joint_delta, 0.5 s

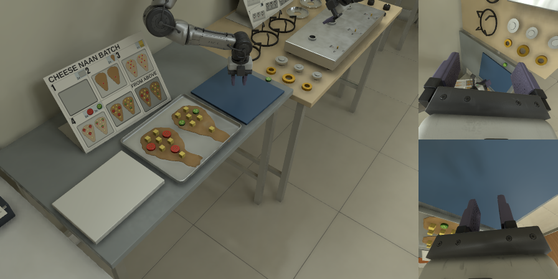R joints 12 36 -80 106 19 -73 97, 196 -137 77, 0 0 -100, 36 93 0, 34. L joints 11 64 -55 129 87 -84 -12, 156 247 291, -64 -31 -71, 64 30 -71, 94. Torso joints 687. Base. Camera 1310 -779 1065, -63 29 -72, 41 91 1

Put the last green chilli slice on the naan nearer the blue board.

R407284570408383396810500 L500500500500500501500500
